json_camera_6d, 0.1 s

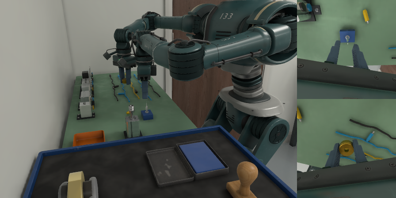R -109 -85 1103, 2 92 38, -74 -24 63, 31. L -13 -20 916, 2 93 37, 3 -37 93, 30. Base. Camera 424, -3 -93 -37
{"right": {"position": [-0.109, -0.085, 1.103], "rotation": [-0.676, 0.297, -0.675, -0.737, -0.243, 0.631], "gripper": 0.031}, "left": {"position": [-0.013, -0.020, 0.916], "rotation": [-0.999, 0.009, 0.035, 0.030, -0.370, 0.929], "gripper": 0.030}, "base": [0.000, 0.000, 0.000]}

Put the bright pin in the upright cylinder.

{"right": {"position": [-0.109, -0.085, 1.103], "rotation": [-0.676, 0.296, -0.675, -0.737, -0.243, 0.631], "gripper": 0.000}, "left": {"position": [-0.009, -0.014, 0.923], "rotation": [-0.999, 0.018, 0.038, 0.028, -0.373, 0.927], "gripper": 0.030}, "base": [0.000, 0.000, 0.000]}
